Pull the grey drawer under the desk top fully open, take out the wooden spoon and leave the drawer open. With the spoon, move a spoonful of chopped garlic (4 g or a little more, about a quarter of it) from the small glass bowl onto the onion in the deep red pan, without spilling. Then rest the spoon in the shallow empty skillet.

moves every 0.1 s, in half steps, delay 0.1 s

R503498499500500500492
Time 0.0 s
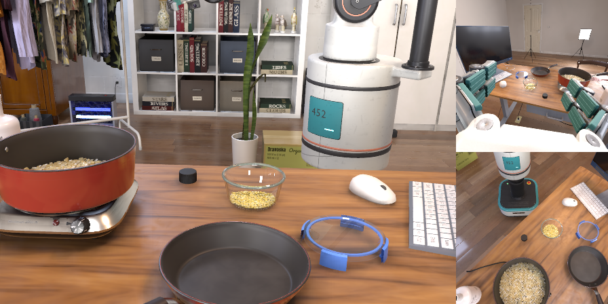C520 R482511575524507403405523478120e543425624

R499508490502500504500
R492524476505500510470
R482548458512498522500
R474568440519494536460
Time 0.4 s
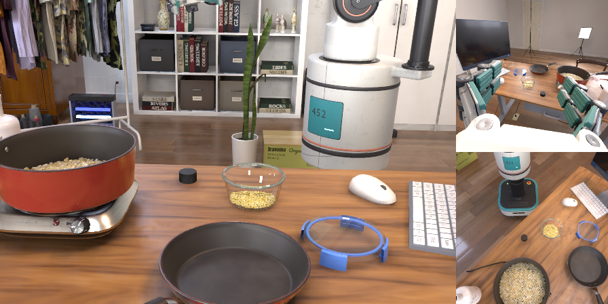C520 R480517570524513404404515478090e540427622

R471576434525490547474
R473574435527488553463
R476568442528484556500
R477562447528480556481
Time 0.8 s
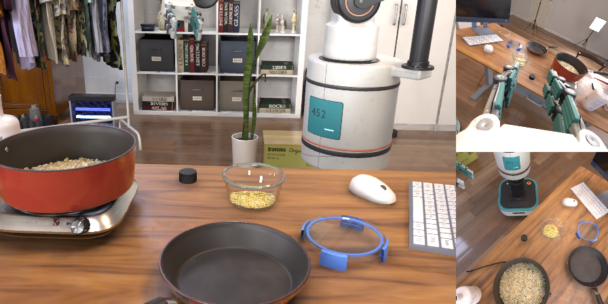C520 R473534555523539411407483468041e537429614

R478558450526478555500
R478556453524476556500
R477552454524472556500
R479552455525470554500
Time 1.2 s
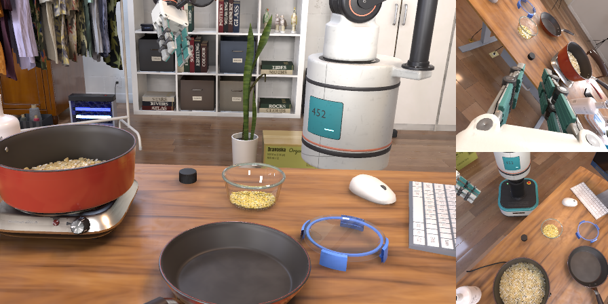C520 R468547544518563424428456446034e537430606

R482554455524468551500
R482554455522466550500
R482560455521464552500
R485570457521464549500
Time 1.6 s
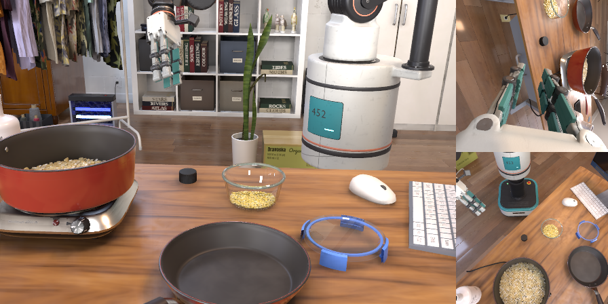C520 R463561534508579440465446424034e536432596

R489580457518468542500
R493590460516472534500
R497582467511480524500
R501562477
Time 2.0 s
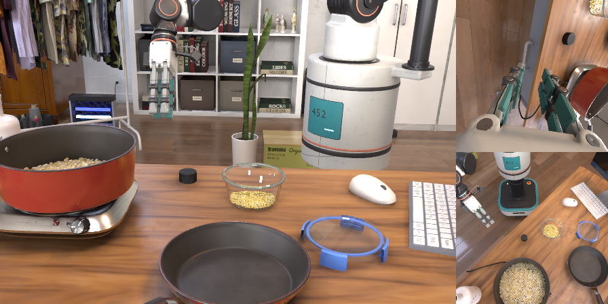C520 R461580525499586449496449414034e529441586

R503534488
R502510497
hold
R502496501
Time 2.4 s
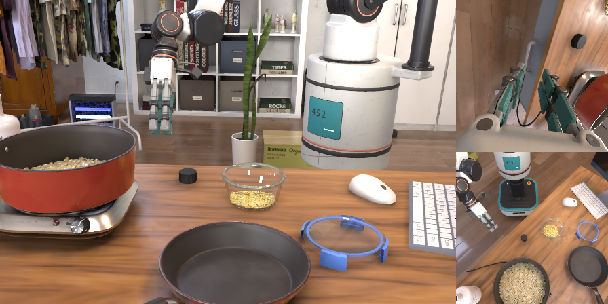C520 R461585523498586450497450414034e526445584

hold
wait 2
R502494501
hold
hold
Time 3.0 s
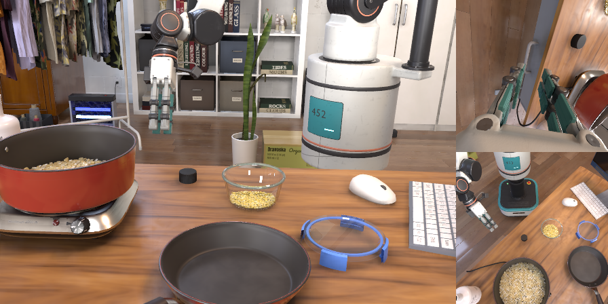C520 R461585523498586450497450414034e526444584

hold
R502500501
R502510501e499514497
R502524501e498528496
R502534501e498540496
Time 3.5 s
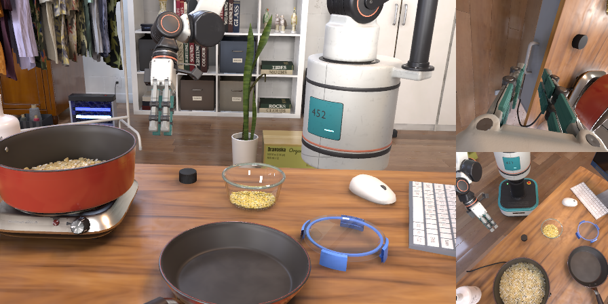C520 R461588524498586450497450414034e526447584

R502534501e503542499
R502524501e504534500
hold
hold
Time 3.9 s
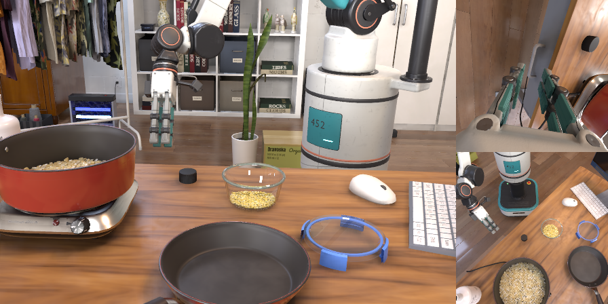C520 R461593524498586450497450414034e527453584

hold
hold
hold
R501516491
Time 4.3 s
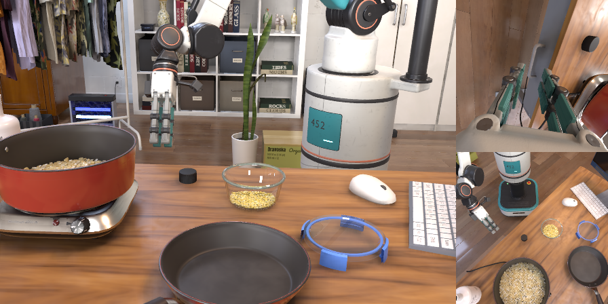C520 R461593524498586450497450414034e527453584

R500534481499500502497
R501554469497500501500
R501564462496500500496
R499564464
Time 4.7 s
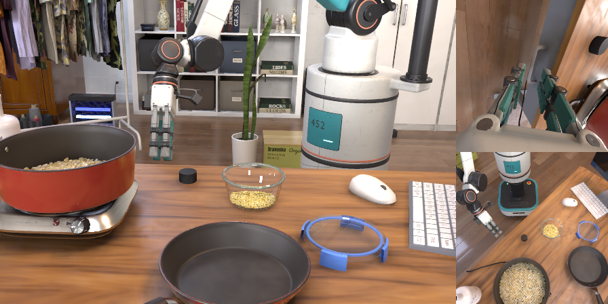C520 R461603518498586448497448414030e523459580

R499556468
R501546472
R501536477
R500530481499500502500
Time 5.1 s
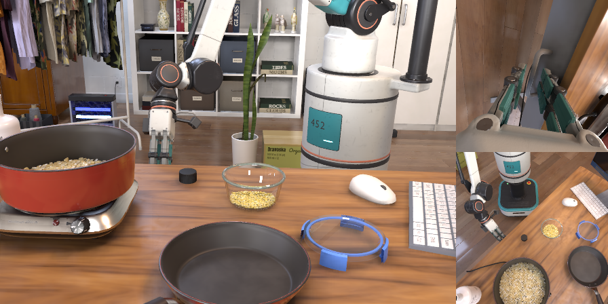C520 R461616511498585448497448415030e517473573

R501524484499500502470
R502512489
R502502494
R500498496
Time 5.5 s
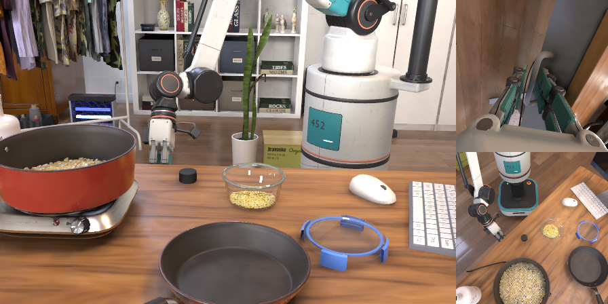C520 R461620508498585448497447415009e516476571

R501494503
R501494520502498501500
R502494544504496500500
R503494569509496501500
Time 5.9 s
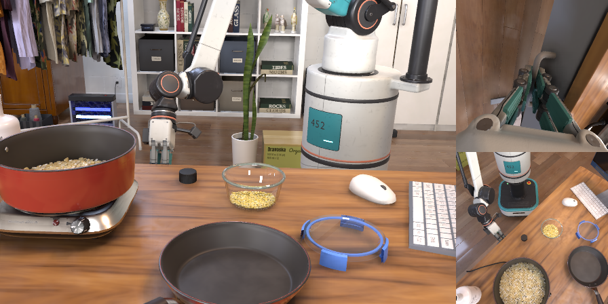C520 R461620512498586449496449414009e515475573

R504494583511498502500
R504494590511498502500
R504494593511498502500
R504494590511498502500
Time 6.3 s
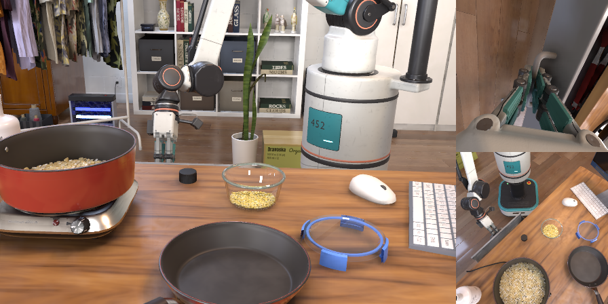C520 R462620531499589455495455411009e513472581

R504494590509498501500
R504492590508498503500
R503492588508498503500
R503492576508498503500
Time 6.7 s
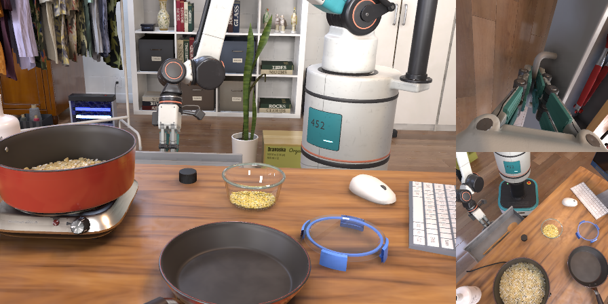C520 R462620550499591459495459409009e512469590

R502492563508498503500
R501492546
R501492532
R501492517
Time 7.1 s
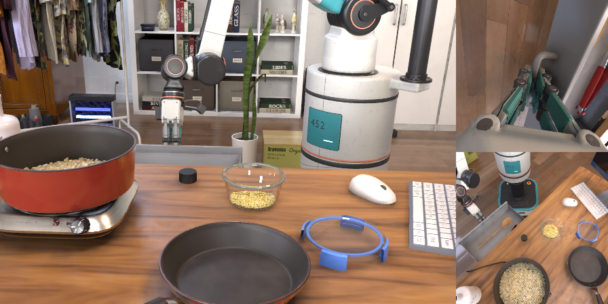C520 R463620561499592462495462408009e511468596

hold
hold
R499490509502496504519
R499484513
R500466519
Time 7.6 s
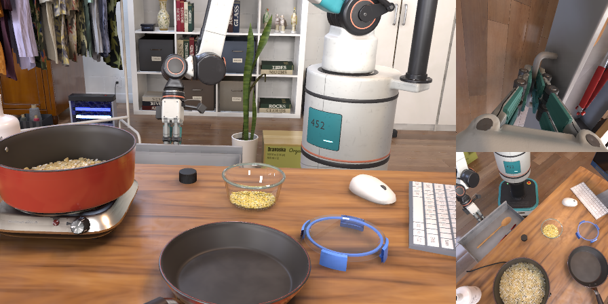C520 R463620561499593463496463407012e512467597

R503452518
R501432513
R501416503500500500500
R491418473503500499500
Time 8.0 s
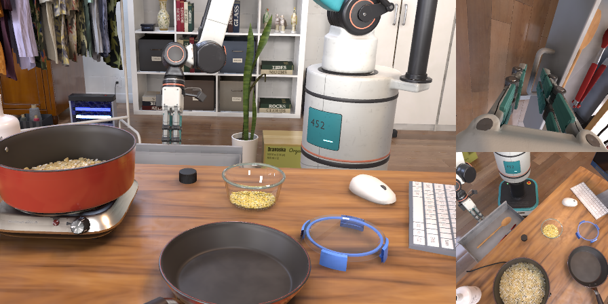C520 R462607565499593463497463407028e520455600

R476436442507500500500
R463468417521500501500
R455492407533500500500
R451504402540500500500
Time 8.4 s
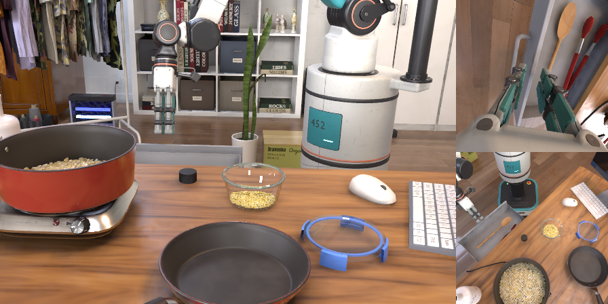C520 R458597555499596470497470405028e525451594

R452508405540500500500
R462528423528500501500
R474550445515502503500
R487554472506502502500
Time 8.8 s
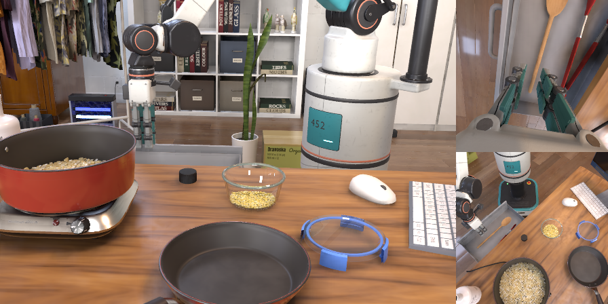C520 R447602534500600499497499400028e521465574

R497544491
R501522503
hold
R502498501
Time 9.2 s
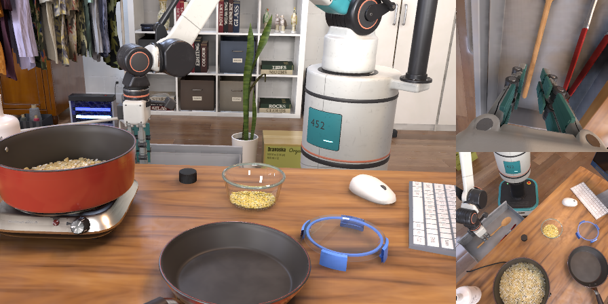C520 R446610531500600501496501400028e519470572

hold
R500500500
R502518501
R503538502
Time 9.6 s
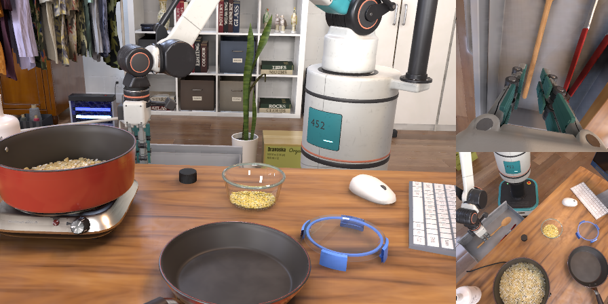C520 R446611531500600500496500400028e518471572

R502544501
R502540501
R502530501
R502520501
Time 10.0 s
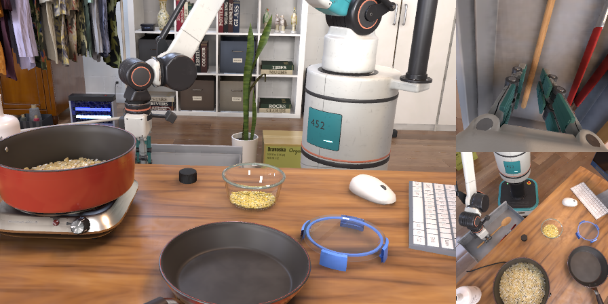C520 R446621532500600500496500400028e515478570

R502508501
R502506501500498500490
R502506501500498500490
R502506501500500500490
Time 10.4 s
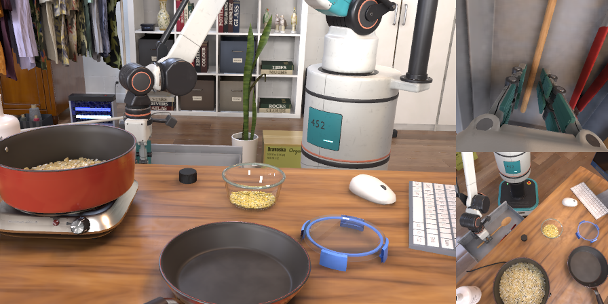C520 R446622531500600500497500400022e515478570

R501506503502500501481
hold
R502504501
hold
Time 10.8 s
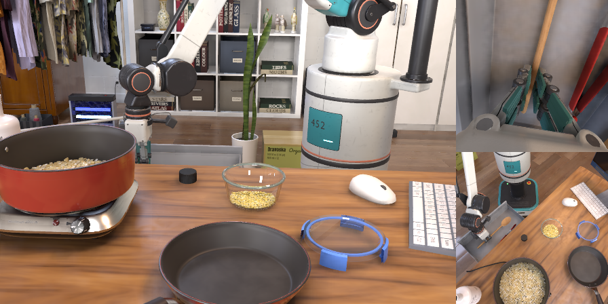C520 R446622531500600500497500400011e515478570

hold
R501480498
R500454496
R502418497
R503394495
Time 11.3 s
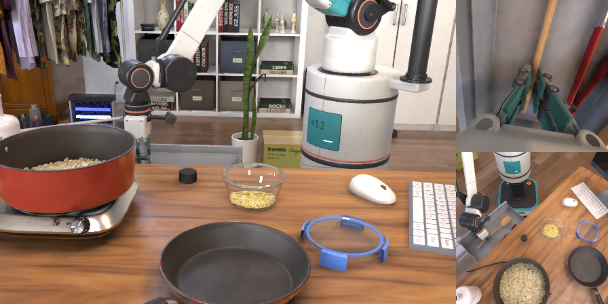C520 R446616531500600501497501400011e518472571

R505384492498502503500
R510382485494506506500
R521386475490516512500
R533390464485524519500
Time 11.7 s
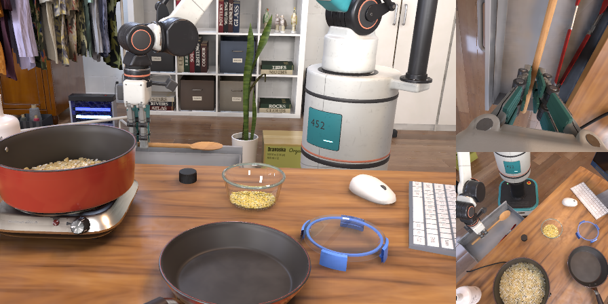C520 R447591528497600498493498400011e530454576

R544396457481528526500
R550402452482530529500
R558408447482530531500
R562414440483530534500
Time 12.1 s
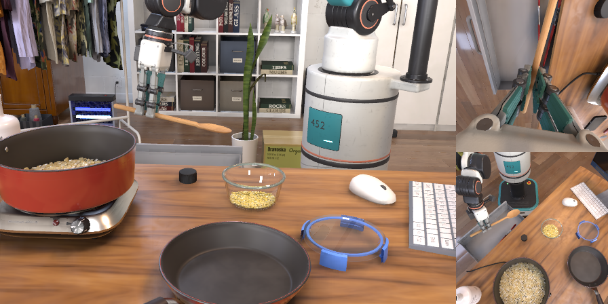C520 R455572520479597489476484404011e545441579

R569424437486530536500
R572434432489530538500
R577446426491530540500
R579458422494528539500
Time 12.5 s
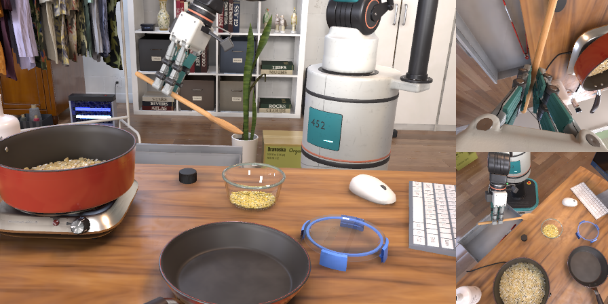C520 R470555507452587488462467414011e564431580

R580476423501528536500
R576492430504530531500
R562506447506528520500
R547514471506524509500
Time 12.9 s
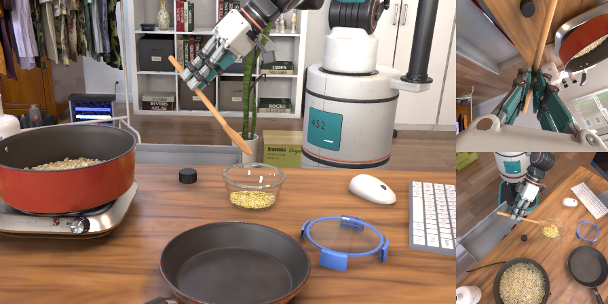C520 R488550489428569504453455424011e573435565

R525510490503514502500
hold
hold
hold
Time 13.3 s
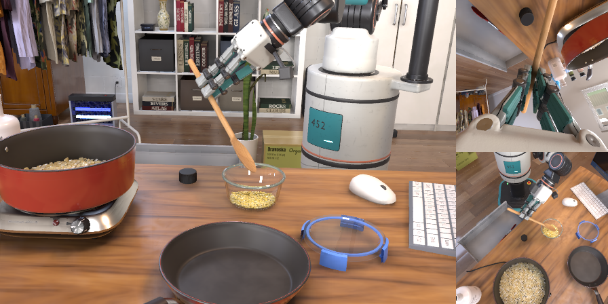C520 R493553487427567512448456427011e574437561

hold
hold
R499498502
R498498503
R498498503
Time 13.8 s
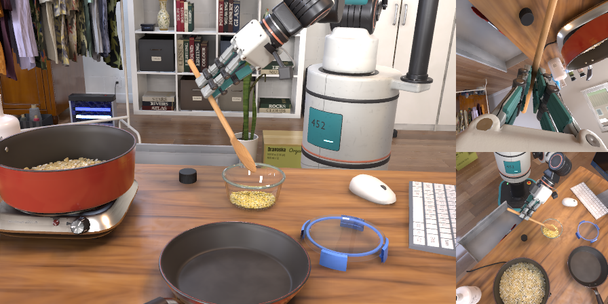C520 R493553486427567512448456427011e574437561

hold
hold
R502518494503500502500
R502538482507500504500
R501546477508500505500
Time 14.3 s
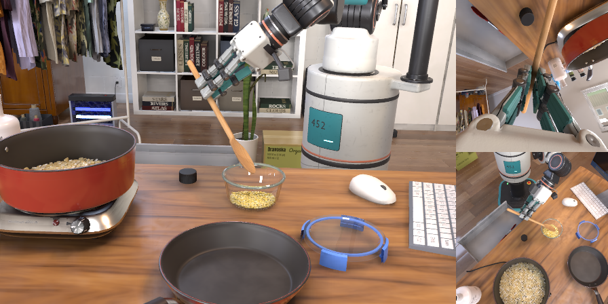C520 R493556485426566513448457426011e573441556

R500544481505500503500
R494532487501496503500
R490522489496488502500
R483516486492472502500
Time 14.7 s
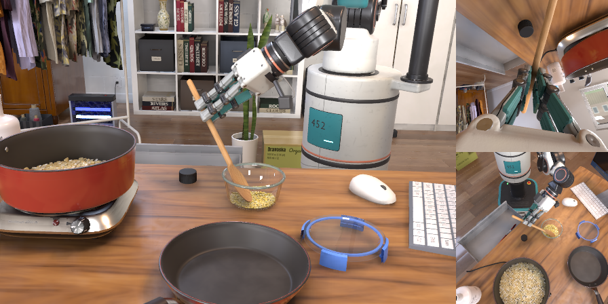C520 R492565481424563513451457424011e570447549

R477512480486460503500
R475510479483456504500
R476510478483454504500
R480510475484454502500
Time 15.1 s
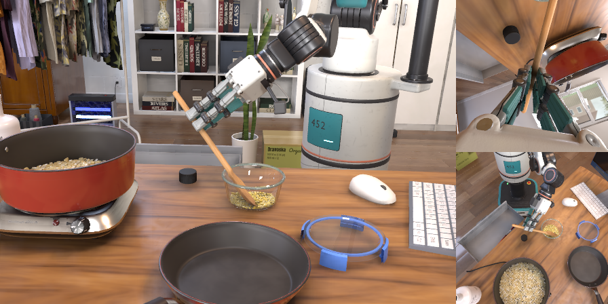C520 R487568476423562484475448418011e566446553

R483512475484454499500
R484512473488454497500
R485510469492452495500
R487506465493452496500
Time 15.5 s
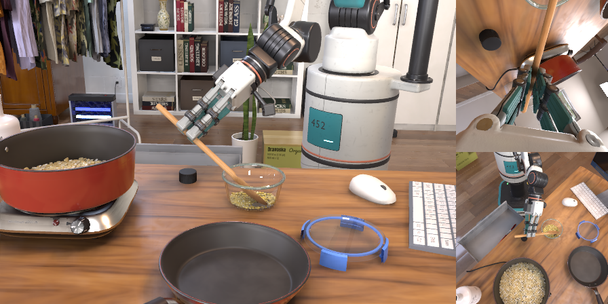C520 R483572470435560453502440420011e558447556

R488504466495452497500
R491502466497450498500
R492500464496450500500
R494500458496450500500
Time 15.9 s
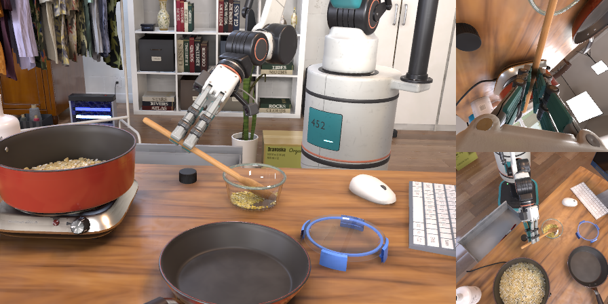C520 R481573461458560432528437428011e550450558

R497498453496450500500
R504496450496450500500
R509496449493450500500
R512496448494452498500
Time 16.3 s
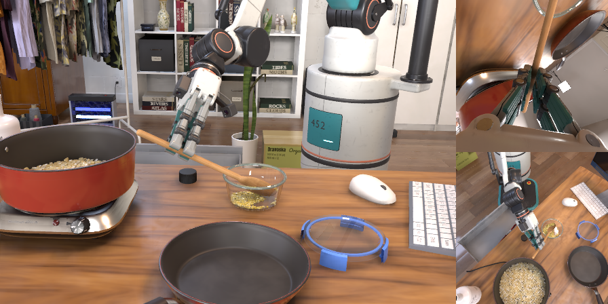C520 R481574452483558421549435442011e544454558

R515496450496452500500
R518496454496450500500
R517494463494452498500
R504488486493466503500
